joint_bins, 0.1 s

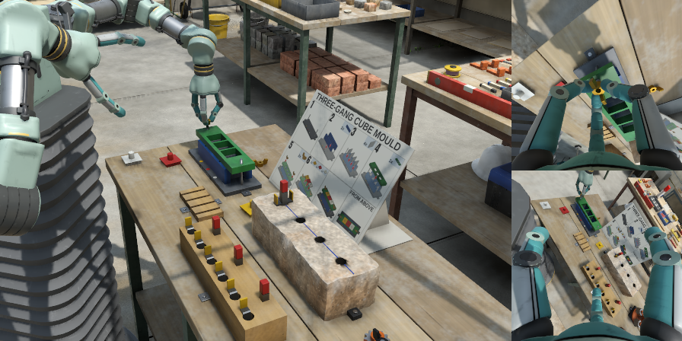R joints 69 35 -20 136 -114 110 -107, 358 -68 466, 19 79 -58, 97 -23 2, 142, tips 0 -82 147, 71 41 147, -71 41 147. L joints 70 89 -89 107 -120 83 36, 342 518 118, 2 -2 -100, 77 64 0, 13, tips 0 15 146, 10 -7 146, -14 -8 147. Torso joints 454. Base. Camera 882 -1011 831, -21 85 -49, 97 24 0

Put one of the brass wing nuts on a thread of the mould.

128 128 128 128 128 128 128 255 128 128 128 128 128 128 128 128 128 127 128 128 127 128 126 129 0 128 128 128 128 127 129 128 128 128 128 128 128 128
